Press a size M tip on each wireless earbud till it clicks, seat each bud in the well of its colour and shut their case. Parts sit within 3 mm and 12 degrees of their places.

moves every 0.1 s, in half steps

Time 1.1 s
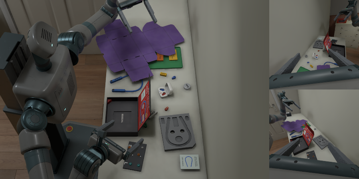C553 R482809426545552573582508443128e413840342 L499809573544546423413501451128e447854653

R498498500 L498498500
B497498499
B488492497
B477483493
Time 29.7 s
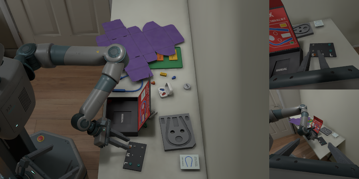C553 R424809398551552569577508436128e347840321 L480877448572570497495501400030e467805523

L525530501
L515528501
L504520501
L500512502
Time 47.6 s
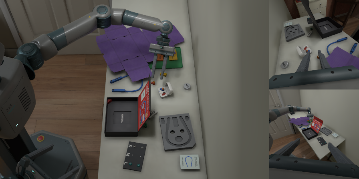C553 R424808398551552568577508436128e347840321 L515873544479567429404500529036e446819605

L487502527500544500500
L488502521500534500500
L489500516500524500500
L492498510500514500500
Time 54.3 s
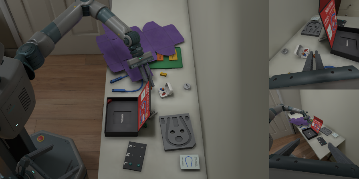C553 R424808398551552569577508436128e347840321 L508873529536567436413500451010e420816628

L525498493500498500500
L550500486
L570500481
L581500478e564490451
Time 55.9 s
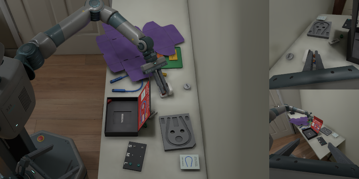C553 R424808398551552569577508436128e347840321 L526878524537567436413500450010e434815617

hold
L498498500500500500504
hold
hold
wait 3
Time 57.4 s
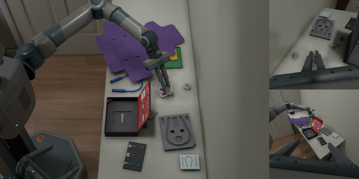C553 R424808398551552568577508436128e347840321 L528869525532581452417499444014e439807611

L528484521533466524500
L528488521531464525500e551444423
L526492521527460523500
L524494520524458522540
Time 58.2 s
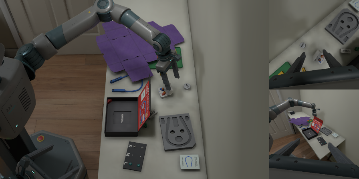C553 R424808398551552569577508436128e347840321 L536867530524596486450500413080e451794591

L503500507506448511500
L501502506505448507500
L497502505503446506500e514484467
L494502501503446504500
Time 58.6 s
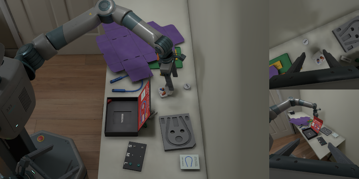C553 R424808398551552569577508436128e347840321 L537868531522597495476500403080e454792586

L490504500501446504500
L490504500501446504500
L488506500500448502500
L490508500500450500500
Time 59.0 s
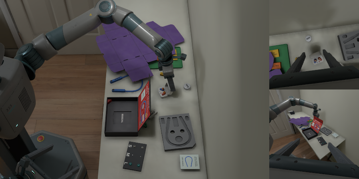C553 R424808398551552569577508436128e347840321 L535869531520598501504500400080e455789583

L490514500500456500500e510514488
L492520500500464500500
L494530501500474500500
L496534501500484500500
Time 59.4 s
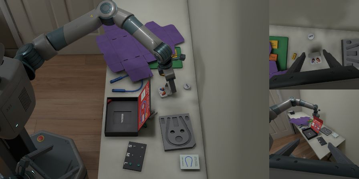C553 R424808398551552569577508436128e347840321 L534872531520598505523500403080e456791581

L498530500
L498520500
hold
hold
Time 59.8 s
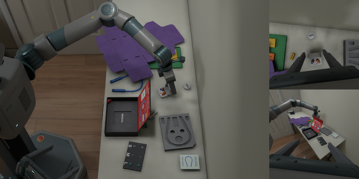C553 R424808398551552569577508436128e347840321 L534876531520598506526500403080e456793581

hold
hold
L498500502500500500482
hold
hold
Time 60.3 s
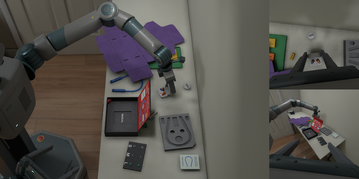C553 R424808398551552569577508436128e347840321 L534876531520598506525500403063e456793581

L498498500
hold
L498498502500504500500
L501498506500512500500
L506496509500522500500
L509496515500530498500
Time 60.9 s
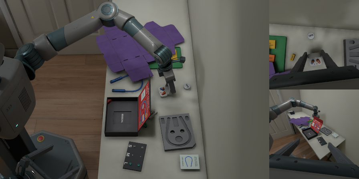C553 R424809398551552569577508436128e347840321 L535876532520598505521501402063e456793582

L511496516500538498500
L512496520498544498500
L512498520498548500500
L510498520500548498500
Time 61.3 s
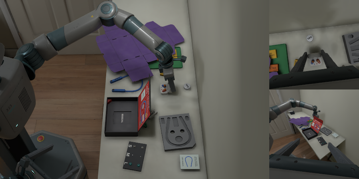C553 R424808398551552569577508436128e347840321 L537876534521598500499500400063e455795585

L505498517500538488500
L498496513497526474500
L493492507495512462500
L487492507491506455500
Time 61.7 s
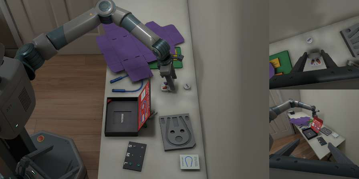C553 R424808398551552569577508436128e347840321 L537875536530595495482501402063e451797593

L487492505491502451500e449512577
L484494503491500451500e449516573
L484494501491500451500e452522566
L482496499491500451500
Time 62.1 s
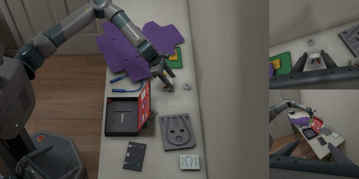C553 R424808398551552569577508436128e347840321 L536874537554584491482501402063e443799605

L482498499491500453500
L480500500491500455500
L476502501492502459500
L470506504493502465500
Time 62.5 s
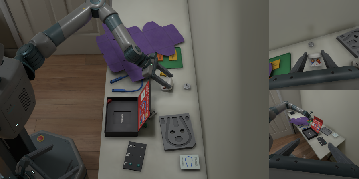C553 R424808398551552569577508436128e347840321 L533873537573567487482501402063e436806613

L468512504495502472500
L467518506496500480500
L469524506
L471530506499500496500
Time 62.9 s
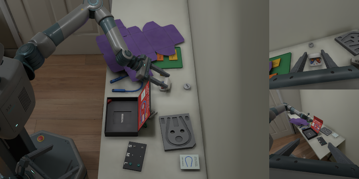C553 R423808398551552569577508436128e347840321 L529873538582555485481500402063e432812618

L474534505
L483534505
L487530505
L489526504
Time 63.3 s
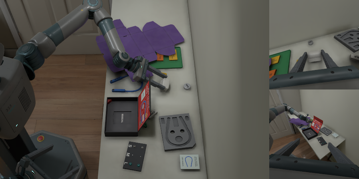C553 R424808398551552569577508436128e347840321 L526876538583554484481500402063e431814620

L491528504500498502500
L494524503
L494522503
hold
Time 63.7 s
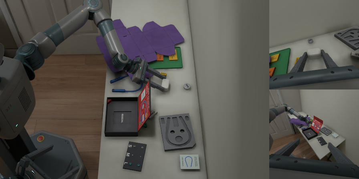C553 R424808398551552569577508436128e347840321 L525879539583553485482500402063e431816620

hold
hold
L498502500500500502500
L498500500500500500518
L498498500
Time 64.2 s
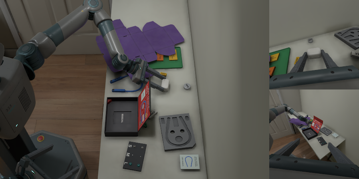C553 R424808398551552569577508436128e347840321 L525880539583554485482500402075e431816620

hold
hold
L496494501
L492486501
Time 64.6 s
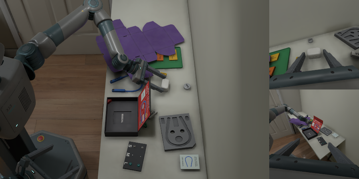C553 R424808398551552569577508436128e347840321 L525880539583553485482500402081e430816620

L486474503
L479462506500502502500
L474454513501502504500
L462448527503508514500
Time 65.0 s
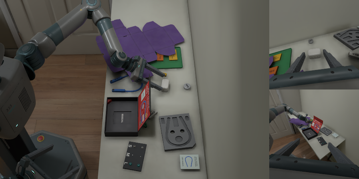C553 R424808398551552569577508436128e347840321 L523876539583554484481500402081e428815622

L455444539506512521500
L446442549507518527500
L444442549508520529500
L453452542505518526500
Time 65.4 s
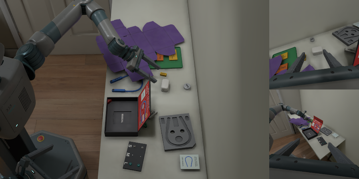C553 R424808398551552569577508436128e347840321 L515867546574564481474501403081e418813629

L463464529504514520500
L477478517
hold
hold
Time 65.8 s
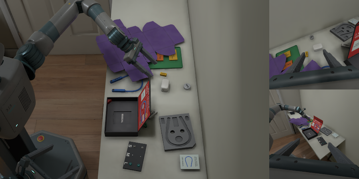C553 R424808398551552569577508436128e347840321 L511863550568570478468500405081e413814632

hold
hold
hold
hold
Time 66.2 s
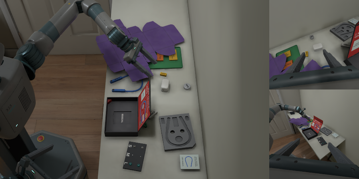C553 R424808398551552569577508436128e347840321 L511863550567571478468500405081e413814632

hold
hold
hold
hold
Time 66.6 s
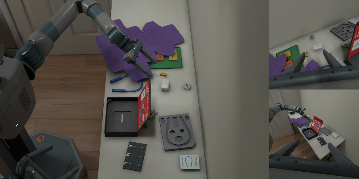C553 R424808398551552569577508436128e347840321 L511863550567571478468500405081e413814632

done
